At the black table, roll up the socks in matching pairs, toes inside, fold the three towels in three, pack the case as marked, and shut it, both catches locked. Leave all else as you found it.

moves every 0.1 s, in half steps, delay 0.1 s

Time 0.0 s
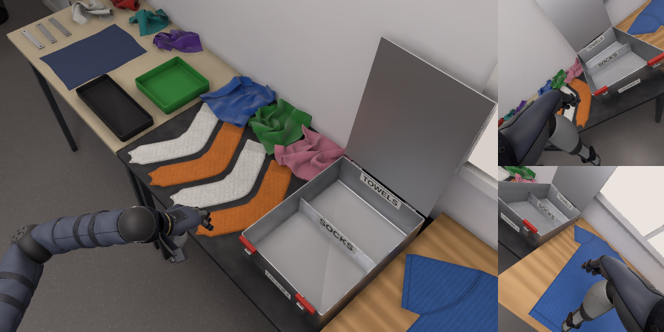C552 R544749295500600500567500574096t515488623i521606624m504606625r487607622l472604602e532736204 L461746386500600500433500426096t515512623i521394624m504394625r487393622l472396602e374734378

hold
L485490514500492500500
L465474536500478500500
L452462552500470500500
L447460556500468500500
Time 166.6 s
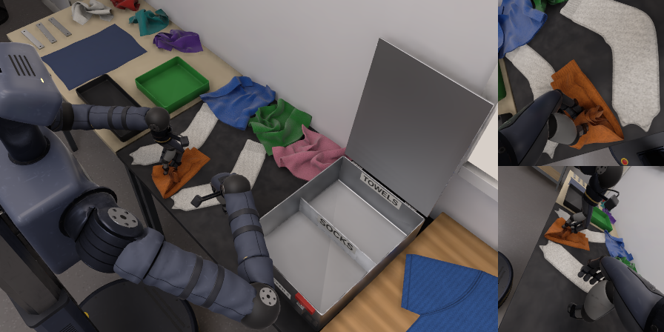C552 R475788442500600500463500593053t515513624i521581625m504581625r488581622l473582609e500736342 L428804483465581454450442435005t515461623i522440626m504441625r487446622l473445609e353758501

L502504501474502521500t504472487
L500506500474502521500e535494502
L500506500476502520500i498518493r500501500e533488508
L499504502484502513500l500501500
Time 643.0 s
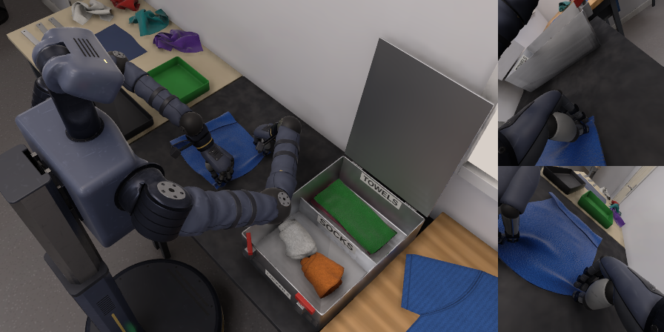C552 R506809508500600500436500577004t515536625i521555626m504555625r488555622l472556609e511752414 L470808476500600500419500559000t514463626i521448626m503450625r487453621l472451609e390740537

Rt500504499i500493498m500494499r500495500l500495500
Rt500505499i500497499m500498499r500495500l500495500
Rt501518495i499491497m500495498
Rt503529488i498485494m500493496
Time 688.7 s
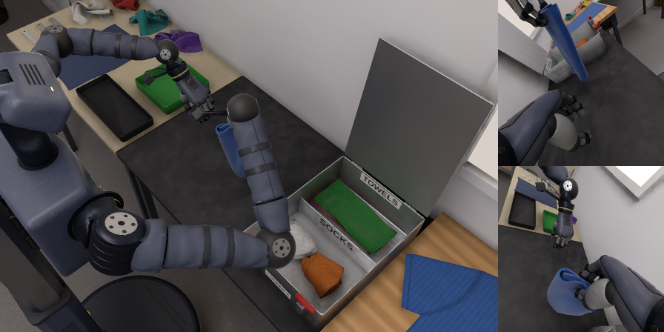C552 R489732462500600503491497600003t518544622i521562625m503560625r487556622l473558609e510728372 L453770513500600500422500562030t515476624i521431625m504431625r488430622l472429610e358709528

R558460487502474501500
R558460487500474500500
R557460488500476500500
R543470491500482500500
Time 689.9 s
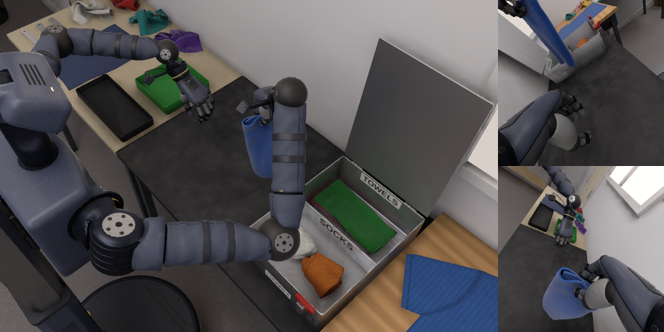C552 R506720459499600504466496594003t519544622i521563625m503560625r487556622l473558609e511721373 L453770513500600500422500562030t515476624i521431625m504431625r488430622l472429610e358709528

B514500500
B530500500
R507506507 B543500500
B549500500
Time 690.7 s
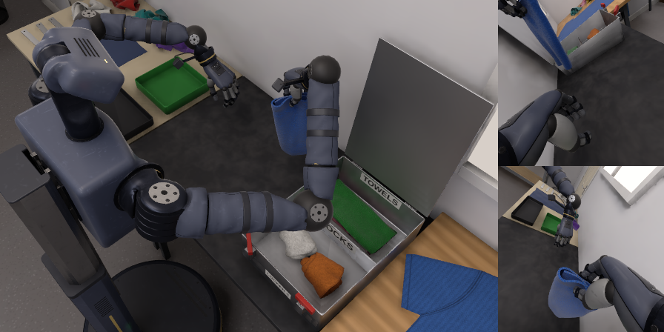C552 R526721478498600503466496594003t519544622i521563625m503560625r487556622l473558609e530721390 L473771531499600500422500562030t515476624i521431625m504431625r488430622l472429610e377709545

hold
hold
hold
hold
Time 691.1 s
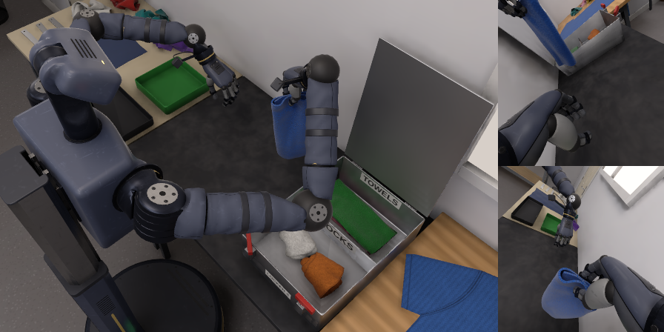C552 R524720477499600504466496594003t519544622i521563625m503560625r487556622l473558609e531721392 L472770530500600501422500562030t515476624i521431625m504431625r488430622l472429610e378709547

hold
hold
hold
hold
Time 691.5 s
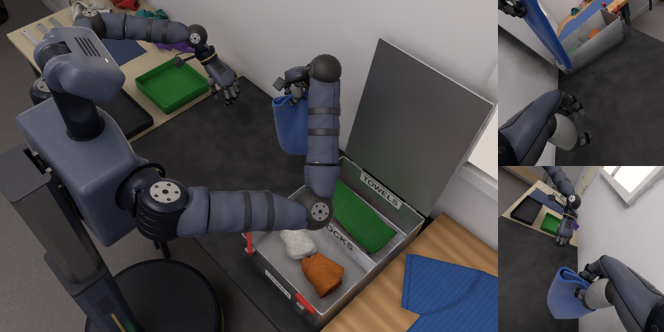C552 R526721478498600503466496594003t519544622i521563625m503560625r487556622l473558609e531721392 L473771531500600500422500562030t515476624i521431625m504431625r488430622l472429610e378709547

hold
hold
hold
hold
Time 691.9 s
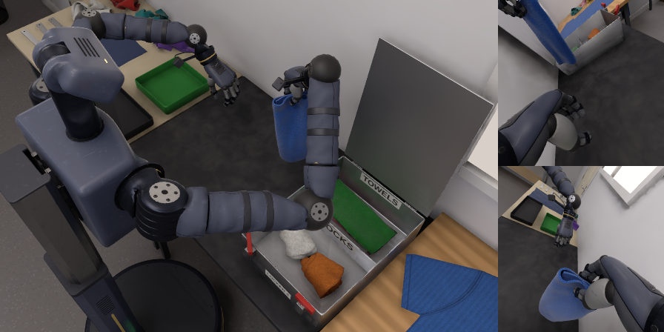C552 R526721478498600504466496594003t519544622i521563625m503560625r487556622l473558609e531721392 L473771531500600500422500562030t515476624i521431625m504431625r488430622l472429610e378709546

hold
hold
hold
hold
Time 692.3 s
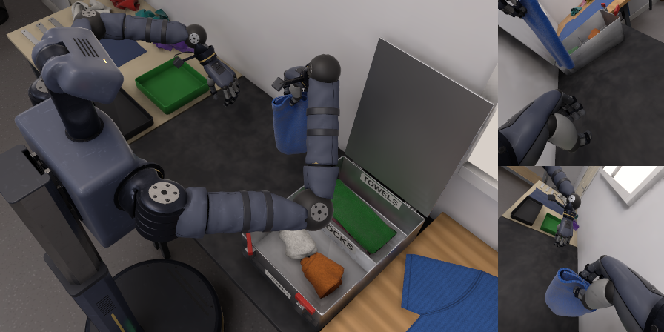C552 R525720477499600504466496594003t519544622i521563625m503560625r487556622l473558609e531721392 L473770531500600500422500562030t515476624i521431625m504431625r488430622l472429610e378709546

hold
hold
hold
hold
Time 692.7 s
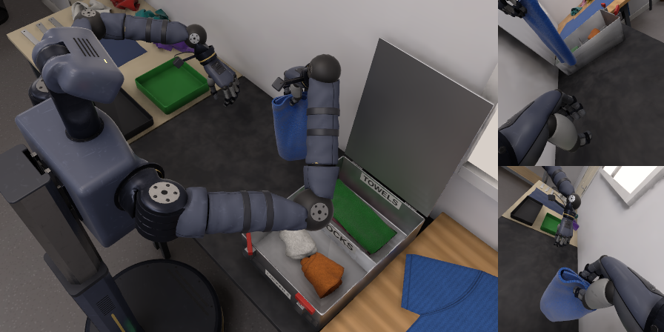C552 R525720477499600504466496594003t519544622i521563625m503560625r487556622l473558609e531721392 L473770531500600500422500562030t515476624i521431625m504431625r488430622l472429610e378709546

hold
hold
hold
hold
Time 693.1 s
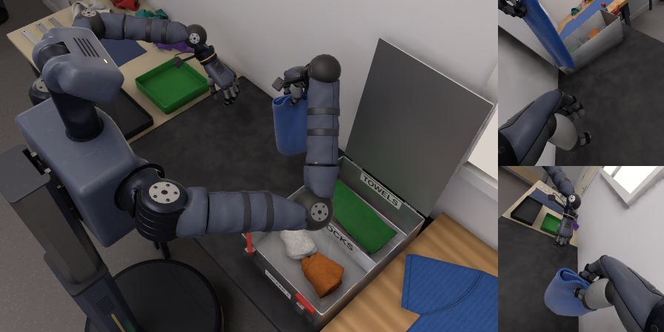C552 R525721477499600504466496594003t519544622i521563625m503560625r487556622l473558609e531721392 L473770531500600500422500562030t515476624i521431625m504431625r488430622l472429610e378709546

hold
hold
hold
hold
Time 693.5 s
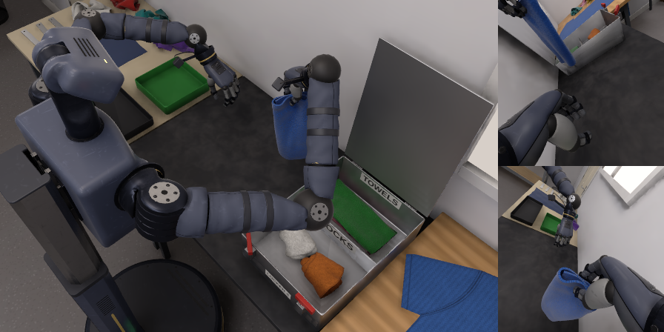C552 R525721477499600504466496594003t519544622i521563625m503560625r487556622l473558609e531721392 L473770531500600500422500562030t515476624i521431625m504431625r488430622l472429610e378709546

hold
hold
hold
hold
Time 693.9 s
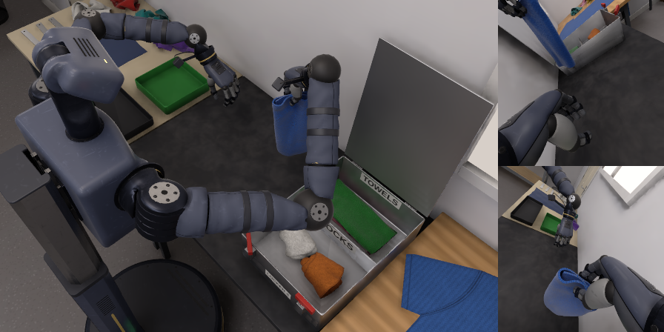C552 R525720477499600504466496594003t519544622i521563625m503560625r487556622l473558609e531721392 L473770531500600500422500562030t515476624i521431625m504431625r488430622l472429610e378709546

hold
hold
hold
hold
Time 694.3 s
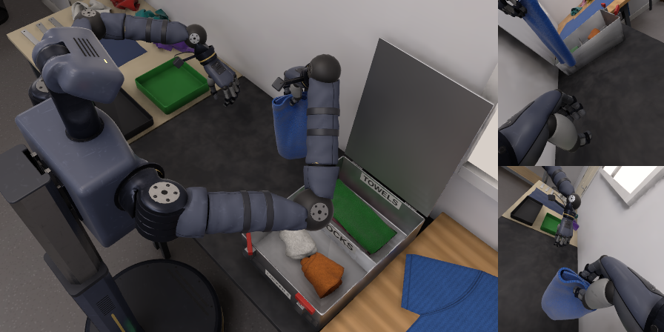C552 R525720477499600504466496594003t519544622i521563625m503560625r487556622l473558609e531721392 L473770531500600500422500562030t515476624i521431625m504431625r488430622l472429610e378709546

hold
hold
hold
hold
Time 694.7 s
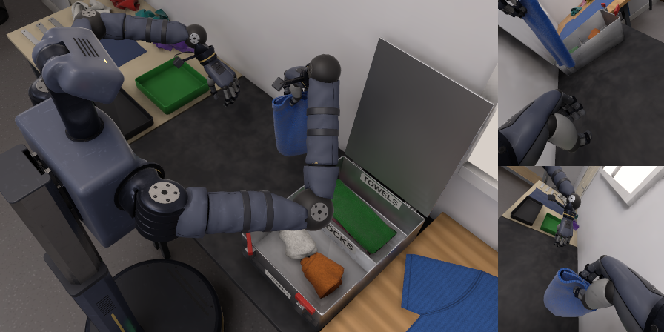C552 R525720477499600504466496594003t519544622i521563625m503560625r487556622l473558609e531721392 L473770531500600500422500562030t515476624i521431625m504431625r488430622l472429610e378709546

hold
hold
hold
hold
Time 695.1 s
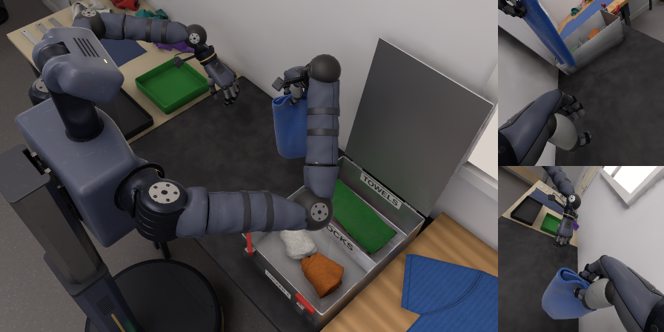C552 R525720477499600504466496594003t519544622i521563625m503560625r487556622l473558609e531721392 L473770531500600500422500562030t515476624i521431625m504431625r488430622l472429610e378709546

hold
hold
hold
hold
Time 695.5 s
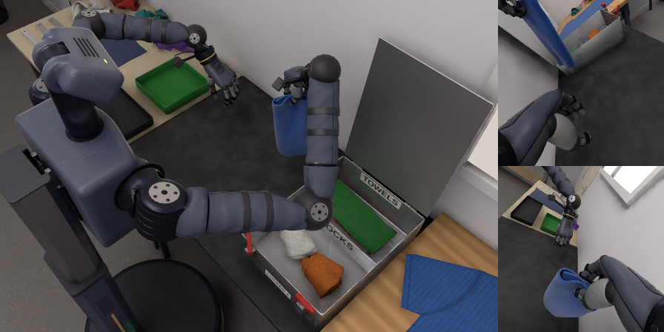C552 R525720477499600504466496594003t519544622i521563625m503560625r487556622l473558609e531721392 L473770531500600500422500562030t515476624i521431625m504431625r488430622l472429610e378709546

hold
hold
hold
hold
hold
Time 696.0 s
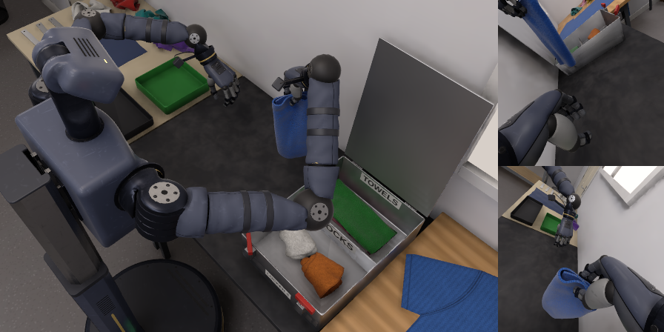C552 R525720477499600504466496594003t519544622i521563625m503560625r487556622l473558609e531721392 L473770531500600500422500562030t515476624i521431625m504431625r488430622l472429610e378709546

hold
hold
R502498497
R520494478501494498500
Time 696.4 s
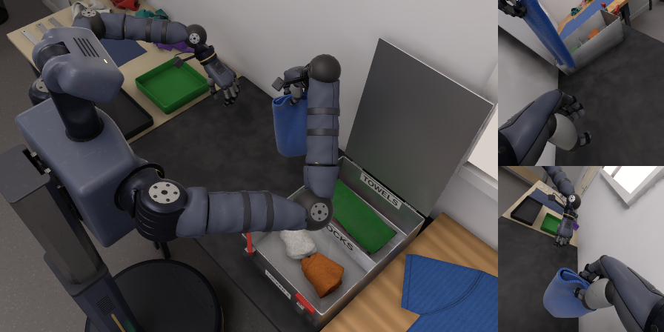C552 R525720477499600504466496594003t519544622i521563625m503560625r487556622l473558609e531721392 L473770531500600500422500562030t515476624i521431625m504431625r488430622l472429610e378709546

R538488456501490496500
R548484445501488496500
R549484444501488496500
R549490444499488494500m501492497
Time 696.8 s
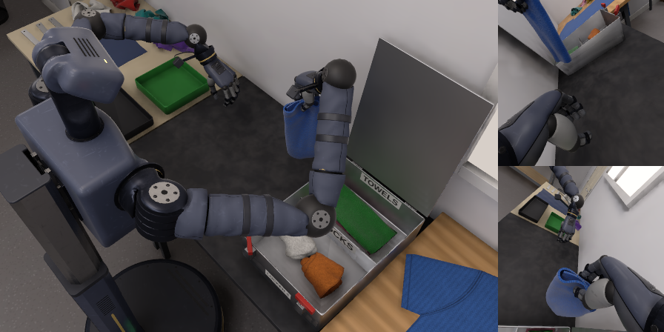C552 R534718469501600504460496591002t519544622i521563625m503560625r487556622l473558609e532720387 L473770531500600500422500562030t515476624i521431625m504431625r488430622l472429610e378709546

R549496444497488493500
R550500442497490493500
R551500441496490492500
R551502441496488492500
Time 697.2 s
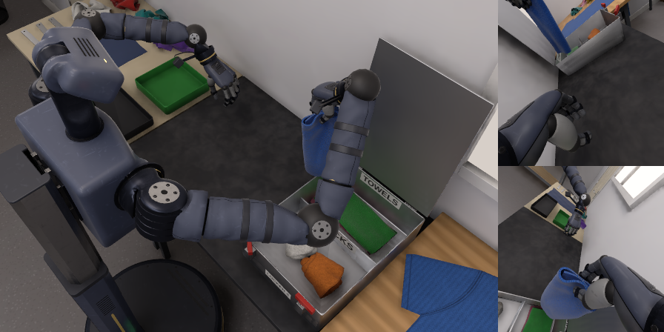C552 R545717457505600504453499588002t519544622i521562625m504560625r487556622l473558609e532718380 L473770531500600500422500562030t515476624i521431625m504431625r488430622l472429610e378709546

R550502442496490492500
R548512445495492494500t500523488e499480463
R545520449493494495500e497482462
R545526449493496495500e497490469
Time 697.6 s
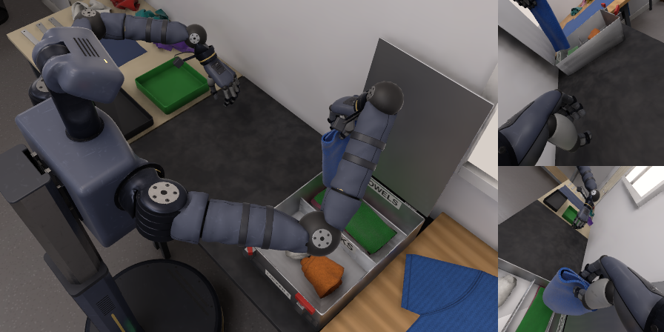C552 R556719444510599501447505584002t519544622i521562625m504560625r487556622l473558609e532715373 L473770531500600500422500562030t515476624i521431625m504431625r488430622l472429610e378709546

R545526449493496495500e497496476
R545526449493494495500
R545526449493494495500
R545528449493496495500
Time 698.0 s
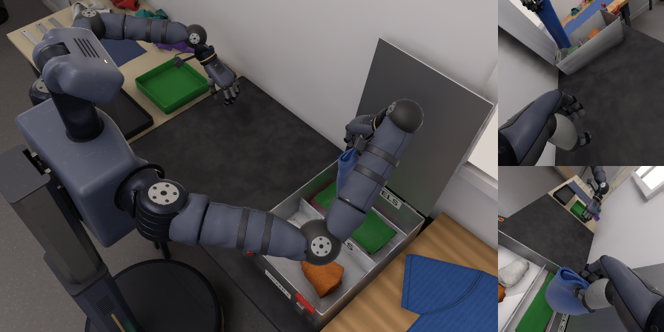C552 R566725433513599497444510582002t519544622i521562625m504560625r487556622l473558609e532714367 L473770531500600500422500562030t515476624i521431625m504431625r488430622l472429610e378709546

R545526449495496497500
R541526455494496498500
R536526459492498497500
R534526465492500497500
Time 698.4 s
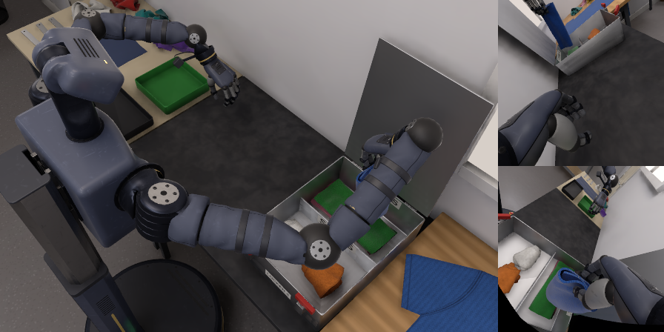C552 R575731423515599493442514580002t519544622i521562625m504560625r487556622l473558609e531714365 L473770531500600500422500562030t515476624i521431625m504431625r488430622l472429610e378709546

R532524464492500497500
R533524462494500498500
R533524462494500498500
R533526462494498498500
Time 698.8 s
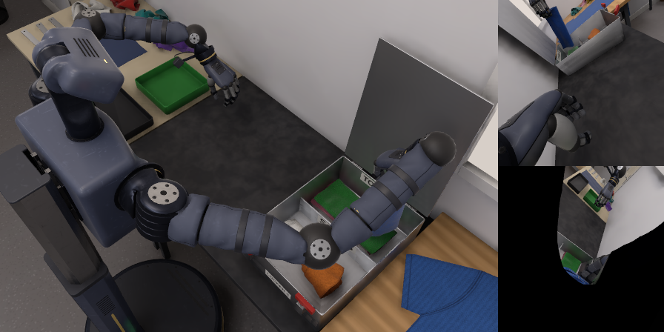C552 R583736415516598489442519579002t519544622i521562625m504560625r487556622l473558609e531713365 L473770531500600500422500562030t515476624i521431625m504431625r488430622l472429610e378709546

R531524466494498498500
R519516479
hold
R500498500498500499500
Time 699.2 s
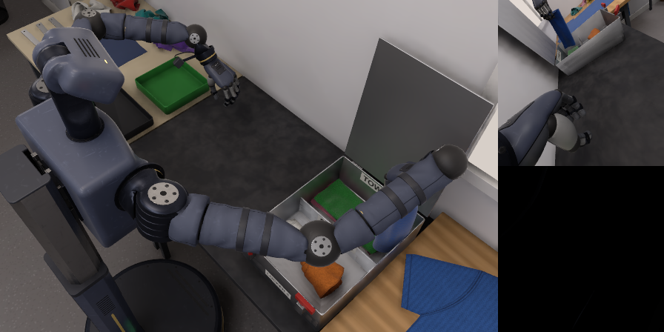C552 R588741409517597486442522578002t519544622i521562625m504559625r487556622l473558609e532713366 L473770531500600500422500562030t515476624i521431625m504431625r488430622l472429610e378709546

hold
hold
hold
hold
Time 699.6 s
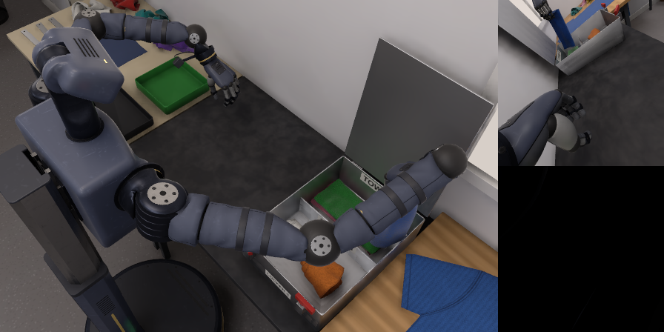C552 R588740409517597485442522578002t519544622i521562625m504559625r487556622l473558609e532712366 L473770531500600500422500562030t515476624i521431625m504431625r488430622l472429610e378709546

hold
hold
hold
hold
